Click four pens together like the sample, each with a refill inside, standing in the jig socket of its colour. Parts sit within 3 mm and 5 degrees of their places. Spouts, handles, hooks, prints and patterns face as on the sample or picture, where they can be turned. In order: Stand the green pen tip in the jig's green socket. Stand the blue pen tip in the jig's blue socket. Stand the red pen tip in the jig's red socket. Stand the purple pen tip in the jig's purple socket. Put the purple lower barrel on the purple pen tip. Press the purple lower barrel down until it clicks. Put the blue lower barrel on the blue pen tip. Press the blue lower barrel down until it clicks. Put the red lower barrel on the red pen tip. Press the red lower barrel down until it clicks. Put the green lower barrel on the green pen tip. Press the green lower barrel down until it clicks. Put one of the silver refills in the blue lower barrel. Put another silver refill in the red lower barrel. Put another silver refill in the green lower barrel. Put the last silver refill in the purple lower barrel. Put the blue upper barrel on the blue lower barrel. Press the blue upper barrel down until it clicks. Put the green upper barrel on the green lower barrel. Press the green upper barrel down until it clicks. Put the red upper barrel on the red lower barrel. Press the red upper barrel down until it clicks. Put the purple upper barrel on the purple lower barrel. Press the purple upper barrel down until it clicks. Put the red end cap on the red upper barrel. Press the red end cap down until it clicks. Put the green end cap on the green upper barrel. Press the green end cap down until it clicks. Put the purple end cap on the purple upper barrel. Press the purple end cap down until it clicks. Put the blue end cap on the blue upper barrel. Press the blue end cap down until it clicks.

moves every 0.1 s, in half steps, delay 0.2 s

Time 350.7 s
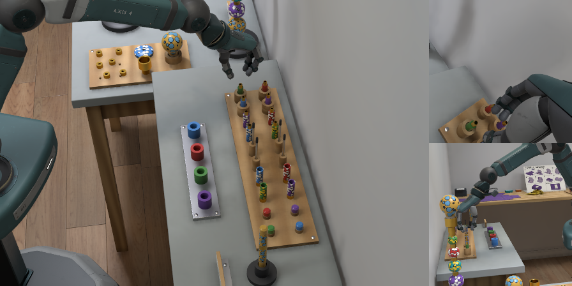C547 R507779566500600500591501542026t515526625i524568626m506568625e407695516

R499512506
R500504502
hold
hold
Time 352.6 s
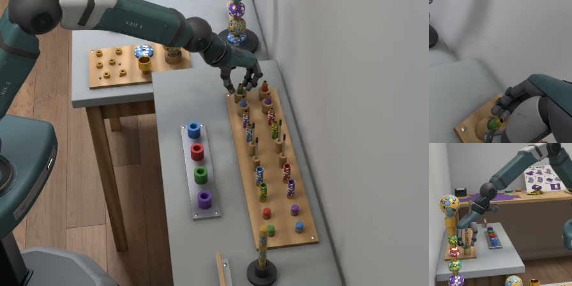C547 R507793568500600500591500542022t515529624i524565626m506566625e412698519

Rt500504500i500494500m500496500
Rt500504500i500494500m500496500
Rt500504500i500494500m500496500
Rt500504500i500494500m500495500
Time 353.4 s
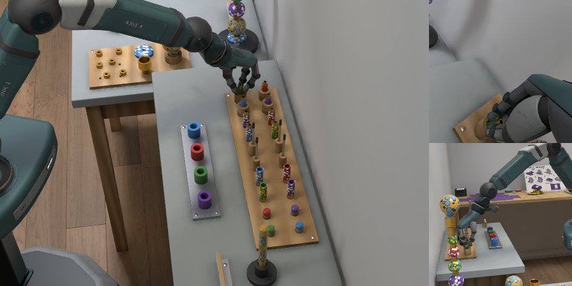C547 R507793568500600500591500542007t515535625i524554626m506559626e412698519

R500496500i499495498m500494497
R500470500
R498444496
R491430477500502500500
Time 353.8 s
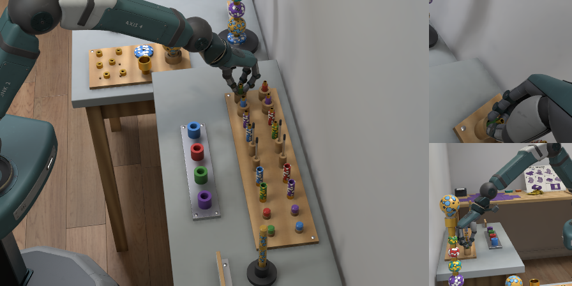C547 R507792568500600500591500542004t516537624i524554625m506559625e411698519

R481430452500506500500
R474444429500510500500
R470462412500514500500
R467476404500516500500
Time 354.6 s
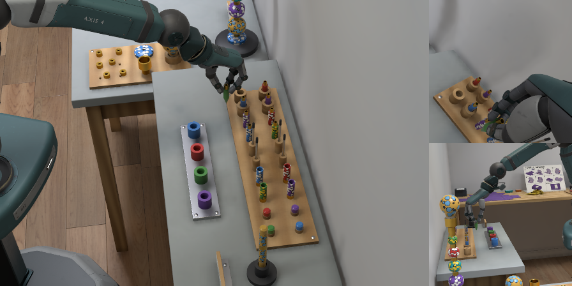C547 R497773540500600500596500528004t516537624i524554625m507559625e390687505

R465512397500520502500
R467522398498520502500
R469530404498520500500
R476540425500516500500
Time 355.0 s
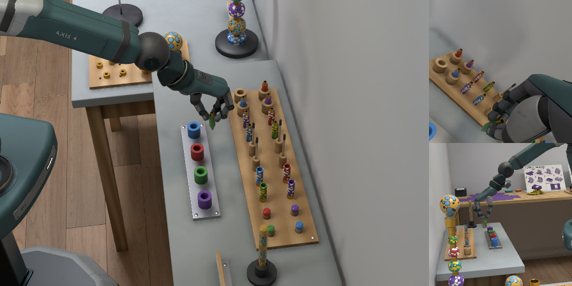C547 R489774519500600500599500513004t516537624i524554625m507559625e381684500

R486544450500510502500
R495534471498506502500
R499518488
R498508496
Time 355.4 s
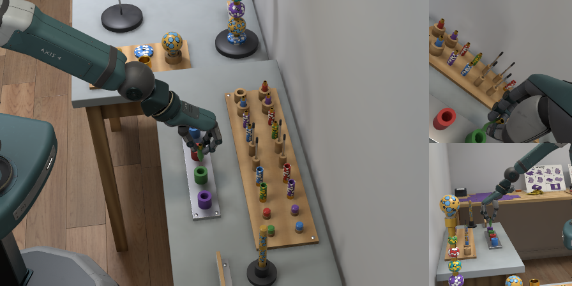C547 R485783506500600500600500503004t516537624i524554625m507559625e381684499

R500506498
R500504498500500500500
R500500500
hold
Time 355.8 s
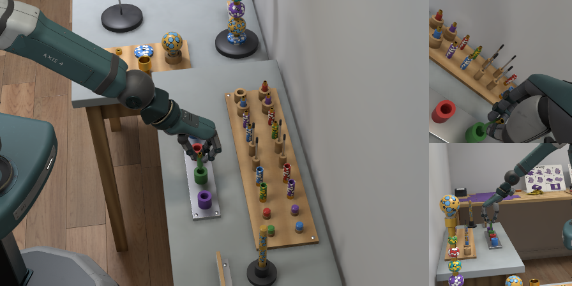C547 R485785505500600500600500502004t516537624i524554625m507559625e382685499

hold
R500504500
R500508500
R500518500
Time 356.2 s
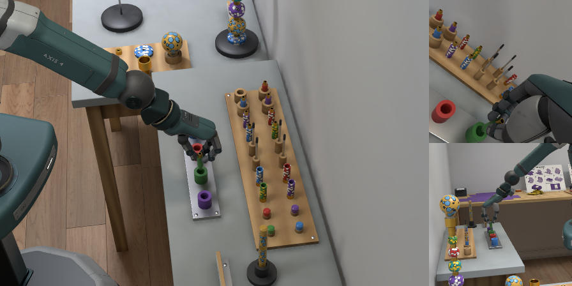C547 R485785505500600500600500502004t516537624i524554625m507559625e382685499

R500526500
R500528502
R500526502
R500520500
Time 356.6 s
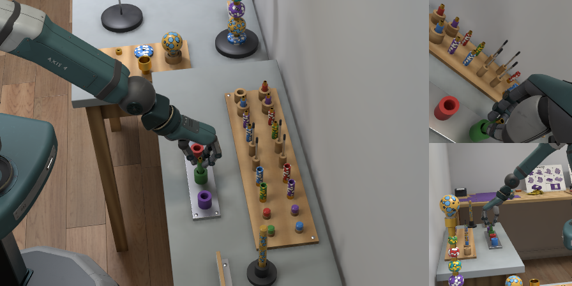C547 R485790505500600500600500502004t516537624i524554625m507559625e385685499

R500514500
hold
R500502500
hold
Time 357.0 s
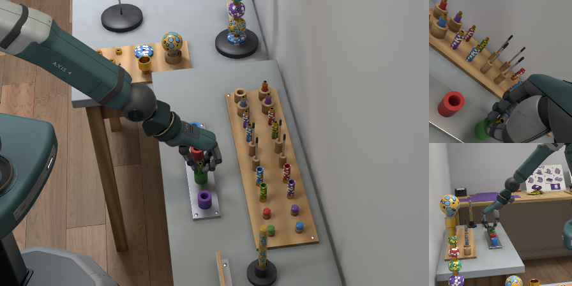C547 R485793505500600500600500502004t516537624i524554625m507559625e387686499

hold
Rt501508498i499497499m499495498
Rt500503499i500499499m500498499
Rt500499500i500501500m500501500
Rt500497500i500503500m501503500
Rt500497500i500503500m500503500
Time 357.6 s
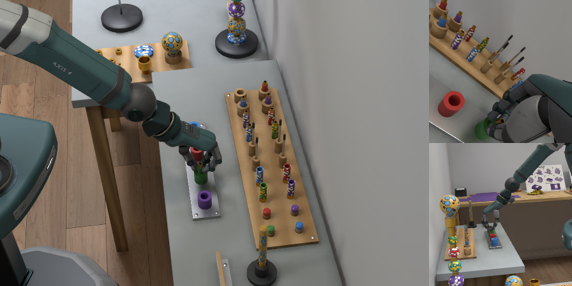C547 R485793505500600500600500502006t516536624i525555625m506559625e387686499

hold
Rt500499500i500504500
Rt500499500m500499500
R500496500t500496500i500507500m500502500
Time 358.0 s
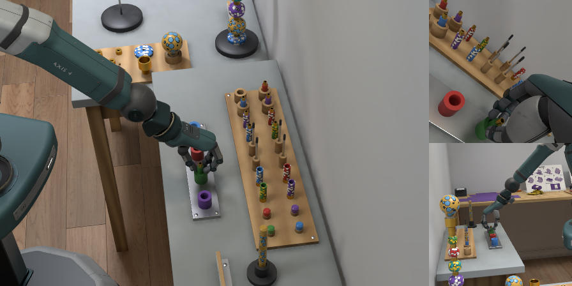C547 R485793505500600500600500502012t515534624i525558625m506562625e387686499

R500474500
R502450504i499504501
R510446521500494500500
R521454543500490500500t500499500
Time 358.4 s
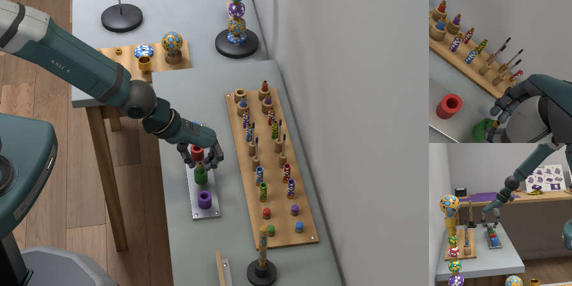C547 R485788506500600500600500502019t515530624i524564625m506564625e384685499

R533468566500484500500
R539478585500480500500
R542488593500480500500
R541494597502482500500
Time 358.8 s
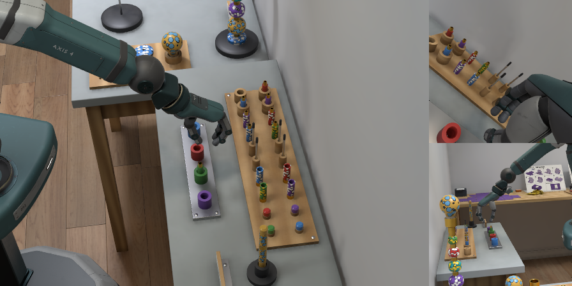C547 R491780519500600499599500514020t515529624i523565626m506564625e386685501

R541500597502482500500
R541504597500484500500
R541510597502484498500
R540518593502486498500
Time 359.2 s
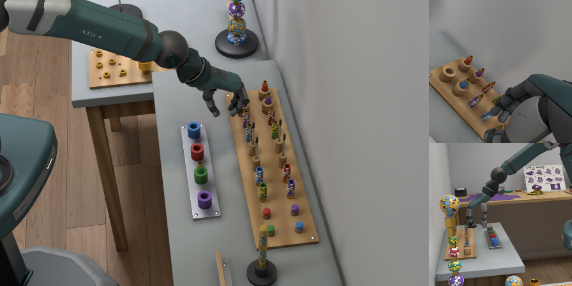C547 R501780539499600499596501527020t515529624i523565626m506564625e397689507

R533530578500488498500
R524542557500492500500
R512548532
R503548510
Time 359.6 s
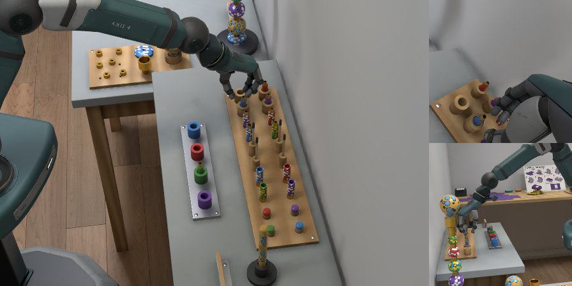C547 R508786555499600499593501536020t515529624i523565626m506564625e408695514

R498532504500500498500
R498514502
hold
hold
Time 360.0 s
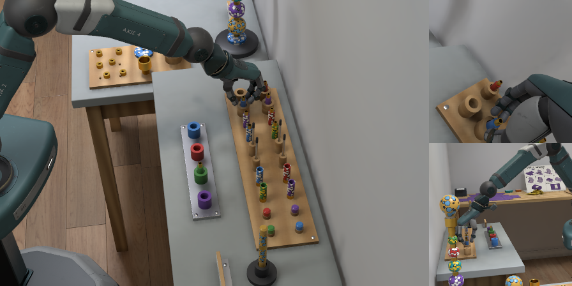C547 R508793557500600500593500536020t515529624i523565626m506564625e411697515

hold
Rt500504501i500494500m500496501
hold
Rt500504500i500494499m500495500
Rt500506500i500494500m500494500
Rt500506500i500495500m500494500
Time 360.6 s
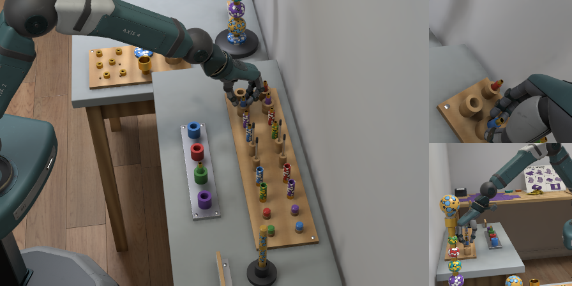C547 R508793557500600500593500536013t515532625i524560626m506561626e411697515

Ri500495500m500500499
R500500500500500500500t500503499i500498499m500497498
Rt500507497i499497498m500495497
Rt501511496i499496498m499493498
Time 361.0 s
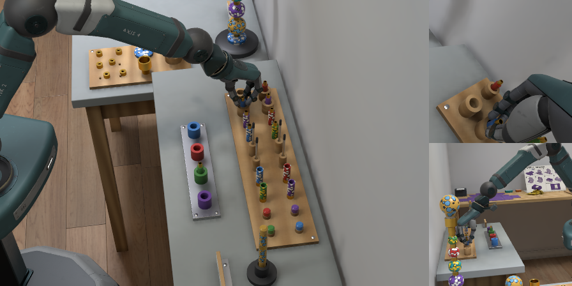C547 R508793557500600500593500536007t515535625i524556626m507559626e411697515

Rt501509497i499497499m499494498
R500484500
R500456500m500495498
R487442492t500508498i499496499
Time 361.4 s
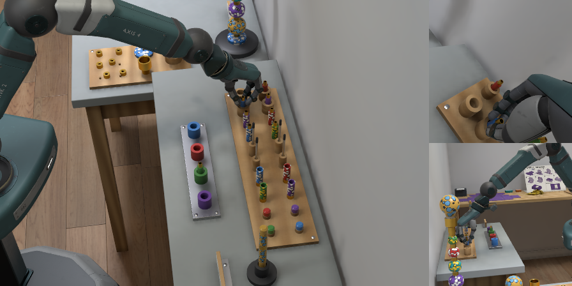C547 R508793557500600500593500536005t516537624i524556625m506558626e411697515

R468446480
R447460468500502500500
R429472456500504500500
R417484448500504500500
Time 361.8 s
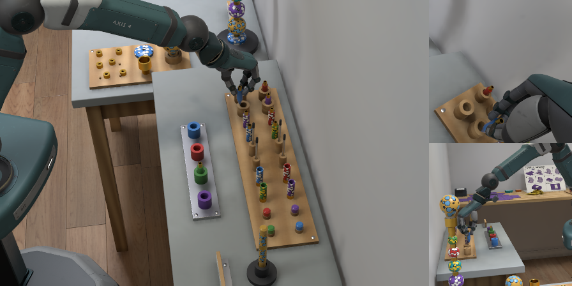C547 R504782554500600500593500536005t516536625i524555626m506558626e401691511

R413498448500504500500t499510496i499496498m500494497
R425512453500504502500t499511496i499495498
R444524463500504502500
R466528478
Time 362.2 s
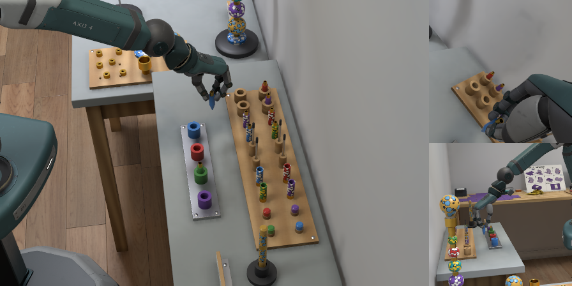C547 R486780544501600500594499533005t516537624i524555625m506558626e385685504

R485522490t500509497i499496499
R498512498t499507498i499497499m500495498
R502506498
hold
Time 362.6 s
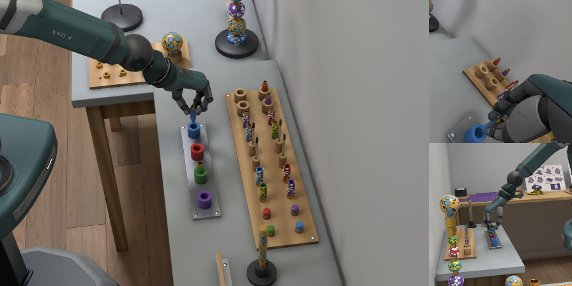C547 R479784540501600500595499532005t516537624i524555625m506558625e383685503

R500500500t500508497
hold
hold
hold
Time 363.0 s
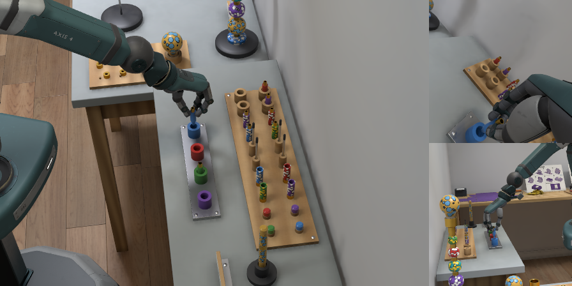C547 R480785540500600500595500532005t515536624i523555625m507558626e383685503

R502502498
R504508498
R504518500
R500528500
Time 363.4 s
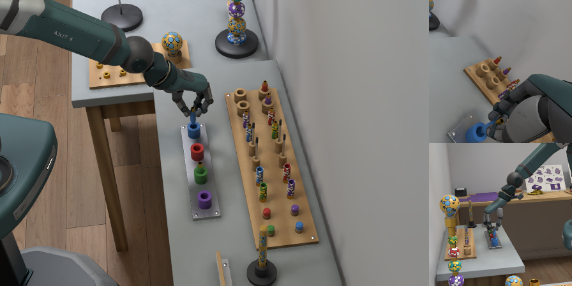C547 R480785540500600500595500532005t515536624i523555625m507558626e384685504

R498528500
R498524500500500500500
R498520500
R498514500
